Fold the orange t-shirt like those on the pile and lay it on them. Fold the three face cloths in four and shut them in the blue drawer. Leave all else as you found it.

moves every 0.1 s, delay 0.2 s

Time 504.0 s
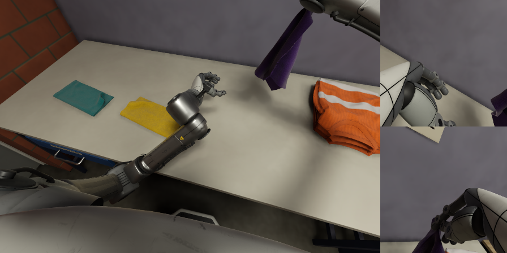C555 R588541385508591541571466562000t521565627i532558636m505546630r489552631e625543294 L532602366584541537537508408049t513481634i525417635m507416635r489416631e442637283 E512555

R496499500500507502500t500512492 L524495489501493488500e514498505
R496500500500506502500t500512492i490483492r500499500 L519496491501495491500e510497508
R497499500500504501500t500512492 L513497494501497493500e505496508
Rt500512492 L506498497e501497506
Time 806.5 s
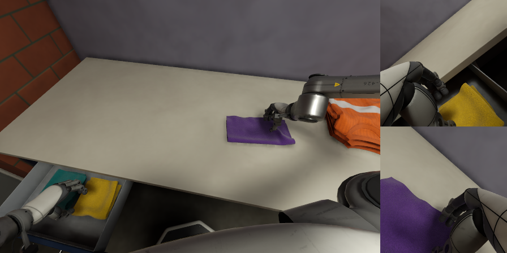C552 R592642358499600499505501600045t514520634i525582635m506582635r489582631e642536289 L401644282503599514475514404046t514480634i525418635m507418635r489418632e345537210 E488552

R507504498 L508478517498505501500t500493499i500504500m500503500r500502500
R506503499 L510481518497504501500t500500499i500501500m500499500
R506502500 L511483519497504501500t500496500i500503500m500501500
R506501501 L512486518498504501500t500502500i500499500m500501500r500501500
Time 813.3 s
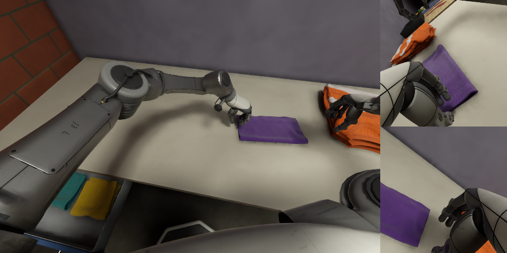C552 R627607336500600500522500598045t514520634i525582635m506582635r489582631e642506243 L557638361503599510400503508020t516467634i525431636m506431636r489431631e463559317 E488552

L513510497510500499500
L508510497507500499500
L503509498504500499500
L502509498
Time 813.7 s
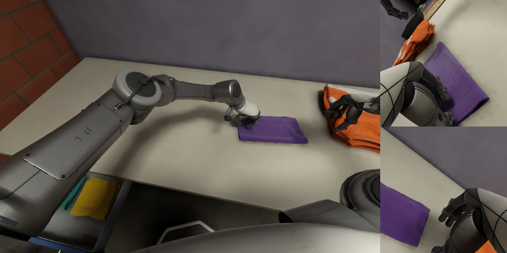C552 R627607336500600500522500598045t514520634i525582635m506582635r489582631e642506243 L563643361504597522400502509020t516467634i525431636m506431636r489431631e467562315 E488552

L501507498
L500505498
hold
L498500499
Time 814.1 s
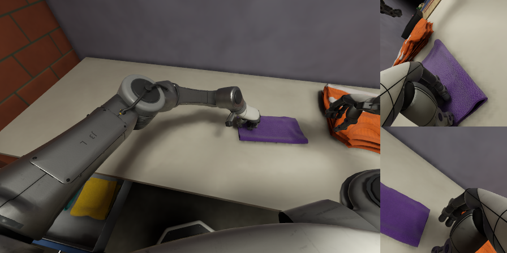C552 R627607336500600500522500598045t514520634i525582635m506582635r489582631e642506243 L564646361505597524400503509020t516467634i525431636m506431636r489431631e468565314 E488552

L494499499
L489499500i500501500
L483500501t500501500
L479500501500499500500
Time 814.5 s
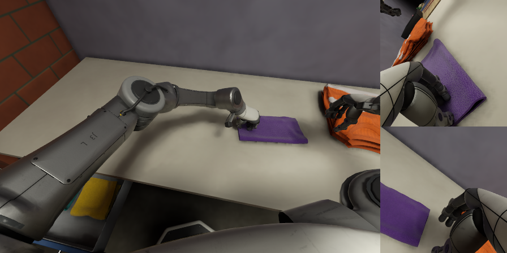C552 R627607336500600500522500598045t514520634i525582635m506582635r489582631e642506243 L563647361505597524400503509020t516467634i525431636m506431636r489431631e466564315 E488552

L474499501499498500500t500501501i501501499
L469499501497498501500t500501501
L467500502496498501500
L467500503496498500500t500501500
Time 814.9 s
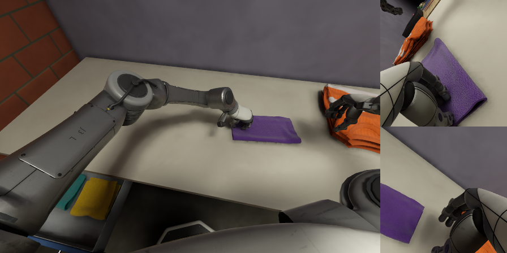C552 R627607336500600500522500598045t514520634i525582635m506582635r489582631e642506243 L554647362505597523400503507020t516467634i525432635m506431636r489431631e456561318 E488552

L467499502496498500500
L467499502496498501500i499500500
L467500502496498501500
L468500502496498500500
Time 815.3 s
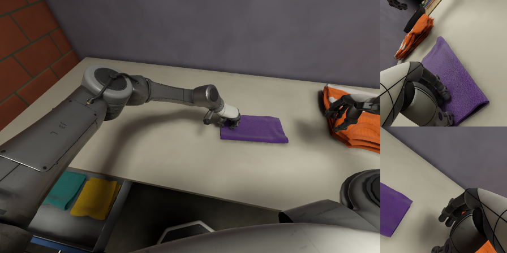C552 R627607336500600500522500598045t514520634i525582635m506582635r489582631e642506243 L540647363504598518400503504020t516467634i526432635m506431636r489431631e445560319 E488552

L468500502496498500500
L467500502496498500500
L467499501496498500500
L468500502496498500500i500500501
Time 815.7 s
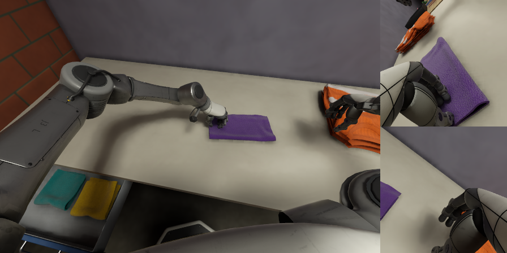C552 R627607336500600500522500598045t514520634i525582635m506582635r489582631e642506243 L526647364503599512400503501020t516467634i525431635m506431636r489431631e433559319 E488552

L468500502496498500500
L467500502496498500500
L467500502496498500500
L467500502496498500500
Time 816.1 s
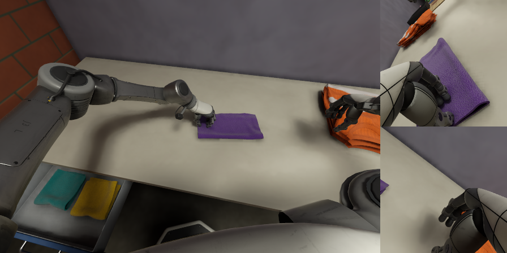C552 R627607336500600500522500598045t514520634i525582635m506582635r489582631e642506243 L513647365503600507400503497020t516467634i525431636m506431636r489431631e423559318 E488552

L468500501496498500500
L468500501497498500500t500502500m500500499
L467500501498498500500i501501499
L467500501499498500500
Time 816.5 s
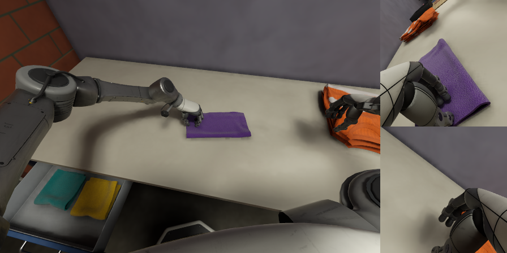C552 R627607336500600500522500598045t514520634i525582635m506582635r489582631e642506243 L498647366503600501400503494020t516467634i525431636m506431635r489431631e413559316 E488552

L467500501500498500500
L467500501500498501500
L468500501500498501500i499500500
L468500501500498500500t500498499i499501500r500503500
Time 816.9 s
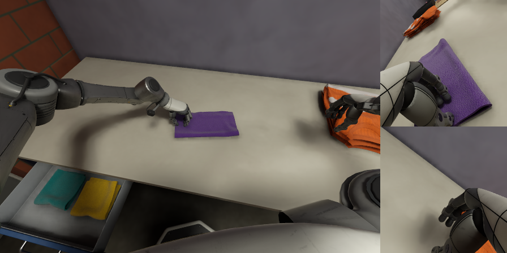C552 R627607336500600500522500598045t514520634i525582635m506582635r489582631e642506243 L484647367503600501400503491020t516468634i526432635m506431635r489431631e404559312 E488552

L467500501500497500500t500493498i499503499m500501500r500505500
L467500500t501490498i499505499m500502500
L468499500500498500500t500491498i499505499
L468499500500498500500t500494498m500502499
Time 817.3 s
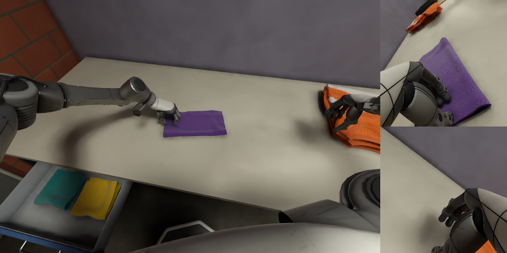C552 R627607336500600500522500598045t514520634i525582635m506582635r489582631e642506243 L470647368503600501401503487013t517462632i524434634m506432635r489435631e395559308 E488552

L467500500500497500500t499498500r500502500
L467500501500497500500t499502501i501500500m500501500
L468499501500498500500t499504502i501499501m500500501
L468499500500498500500t499504502
